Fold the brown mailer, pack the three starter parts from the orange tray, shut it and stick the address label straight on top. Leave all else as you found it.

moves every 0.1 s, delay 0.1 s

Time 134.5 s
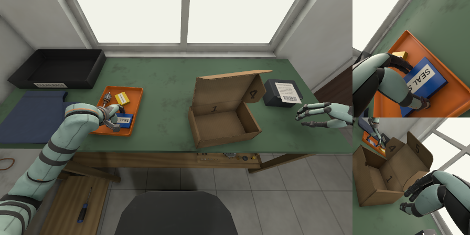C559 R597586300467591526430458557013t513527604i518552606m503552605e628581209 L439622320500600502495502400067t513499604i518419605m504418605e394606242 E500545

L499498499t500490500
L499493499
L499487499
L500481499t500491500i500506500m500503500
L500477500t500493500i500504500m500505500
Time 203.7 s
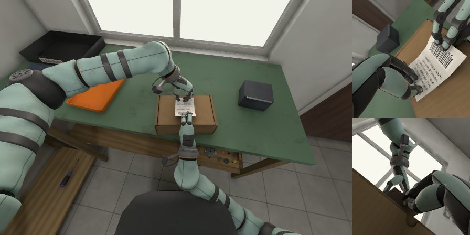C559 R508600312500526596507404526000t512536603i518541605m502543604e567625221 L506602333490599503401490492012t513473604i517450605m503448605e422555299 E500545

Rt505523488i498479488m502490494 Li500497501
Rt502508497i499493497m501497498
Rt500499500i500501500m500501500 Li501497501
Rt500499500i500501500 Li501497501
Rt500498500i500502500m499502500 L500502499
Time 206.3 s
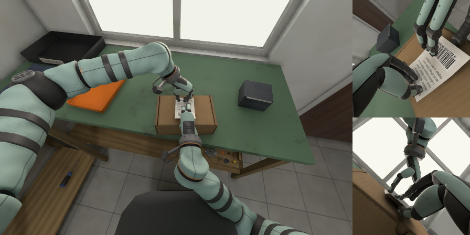C558 R508600314501569572501428569022t514519605i517554605m503554605e556625228 L506603334490599503401491492011t513473604i518450604m503448605e423556299 E500545

R500497496487500500500t499495501e487498510
R502496492491500500500t499497501e493499507 Li501487503
R505494487494500500500t499499500e498500503
R509490484t499503500e501501498
R511488484t500507499e502501493
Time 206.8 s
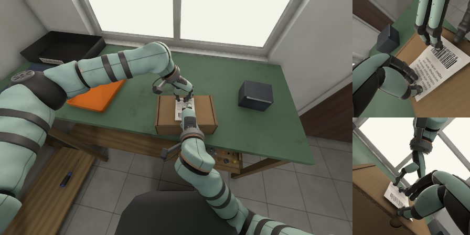C558 R509599310501582558501442582026t513516606i517554605m503554605e553624230 L506603334490600503401491492012t513473604i518450605m503448605e423556299 E500545

R507492490t500507499e501500494 Li502486503
R503497496500501500500e500500498
hold
Li501486503
Li501485503
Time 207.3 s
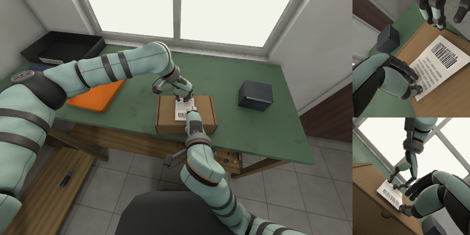C558 R512596306502582558502442582018t513523605i517554605m503554605e553624228 L506603334490600503401491492012t513473604i518449605m503448605e423556299 E500545

hold
R500500501
Li501484502
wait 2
R516496508507496501500t500495500i500506500m500506500 L500499499
R532494517513492501500t500489500i500511500m500511500 L500492498
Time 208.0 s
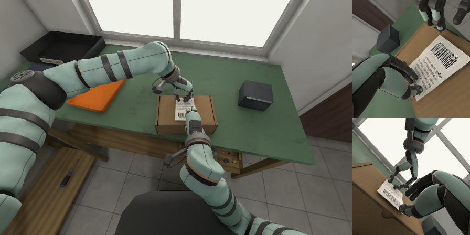C558 R513596306501581559501441581018t513524605i517554605m503554605e559625229 L506603334490599503401490492013t513473604i518448605m503448605e423555299 E500545

R540492521514492501500t500490500 L502492492i501489501
R541490522512493501500e555491499 L502495485i500504499
R541490522511493501500e550487496 L501497482500499500500i499512498
R542490522510494501500e556480499 L500499481i499513498
R545491521508495500500e557474499 L500503485
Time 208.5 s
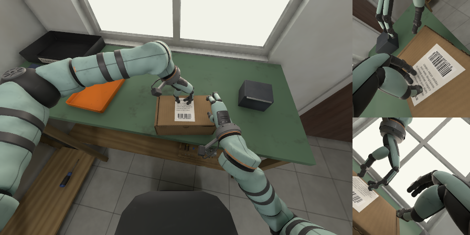C559 R531591318490567574492425566039t512514605i517565605m503565605e584621229 L506600328489599503401490491017t513473604i518439607m503448605e420553298 E500545

R547491517506495500500e553470495 L500506489
R548490514505495501500e548468490 L500509493
R545490511504496501500e539469489 L499509497
R527494506e521482493 L498508498
R507498502501500500500
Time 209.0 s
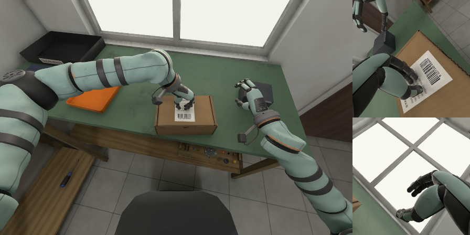C559 R557586328482558579487419557039t512513605i517565605m503565605e613604226 L506603324490599503401490491012t513474604i517450604m503448605e419555298 E500545

L496500497i501497502
L496494494
R499498499 L498494486i501497502
L500496479i500499500
L500500480i500501499
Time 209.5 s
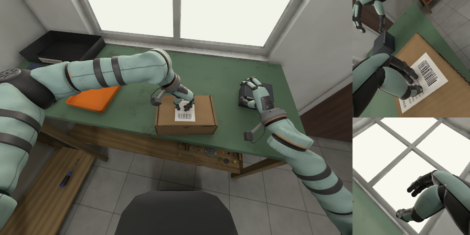C559 R559586328481558580487418556039t512513605i517565605m503565605e614603225 L506601320490599502401490491013t513473604i518447606m503448605e418553297 E500545

L500504485
L500507492
L499509497
L498509498i500498501
hold
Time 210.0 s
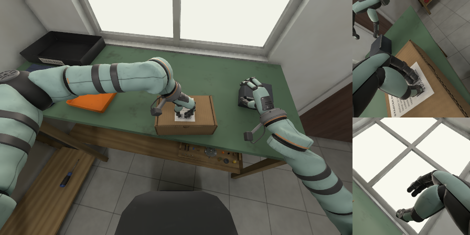C559 R559586328481557580487418556039t512513605i517565605m503565605e614603225 L507603315490599503401490491011t513473604i518451604m503449605e416554297 E500545

Li500495502
Li501494503m500498502
hold
Li501493503
Li501492503m500497501
hold
R498498499 Li502491503
Li502490503
R498498500
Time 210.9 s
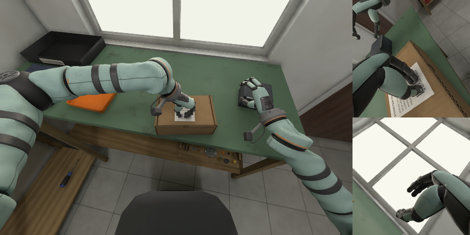C559 R559586328481557580487418556039t512513605i517565605m503565605e614603226 L507603315491600503401491491011t513473604i517451605m503448605e416555297 E500545

Li502489503m501498501
hold
Li502488503
L497504498t500506500i502481502m500492501
L496494498t500511500i502474501m500485501
L489486498501499499500t500513500i502470499m500482500
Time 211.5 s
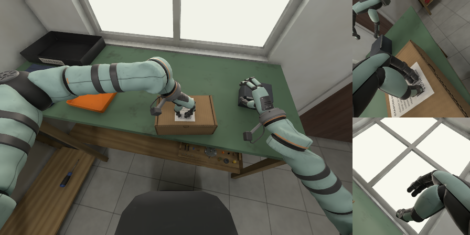C559 R559586328481557580487418556039t512513605i517565605m503565605e614603226 L506602315490600502401491491014t513474604i518449605m504446606e416554297 E500545

L477482498502496494500i500481498m499491499
L464482498502493489500i499502499m499499499
L455485497503491487500i498511500
L451488497503491486500
L450489498502491485500i499506500
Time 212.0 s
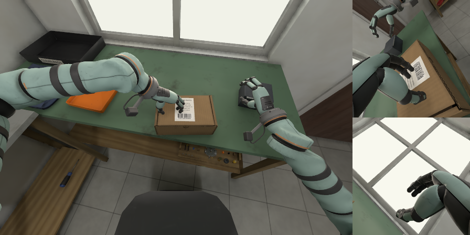C559 R559586328481557580487418556039t512513605i517565605m503565605e614603225 L492594313504600506402505481043t513487604i518428605m503433605e397552287 E500545

L451489498502491486500m500501500
L451489497503490486500
L451489497503490485500i500501500
L451489497502491485500
L462491499502493489500
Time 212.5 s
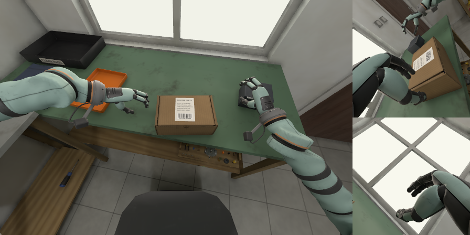C559 R559586328481557580487418556039t512513605i517565605m503565605e614603226 L466588312530594515412533465040t513487604i518434605m503434605e373548257 E500545

L483496501501496495500
L496499501
hold
hold
hold
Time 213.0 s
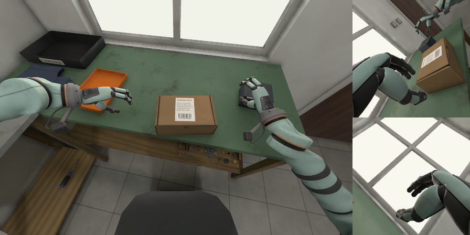C559 R559586328481557580487418556039t512513605i517565605m503565605e614603226 L456586312538591518419542460040t513487604i518434605m503434605e369545246 E500545

hold
hold
hold
hold
hold
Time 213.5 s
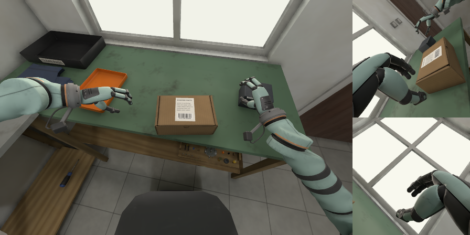C559 R559586328482557580487418556039t512513605i517565605m503565605e614603226 L456586312538591518419542460040t513487604i518434605m503434605e369545246 E500545

hold
hold
hold
hold
hold
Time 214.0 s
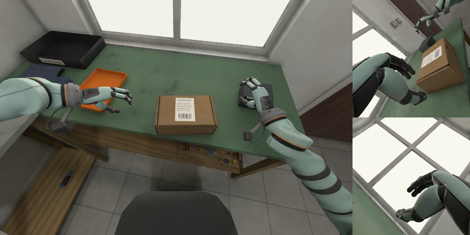C559 R559586328482557580487418556039t512513605i517565605m503565605e614603226 L456586312538591518419542460040t513487604i518434605m503434605e369545246 E500545

done
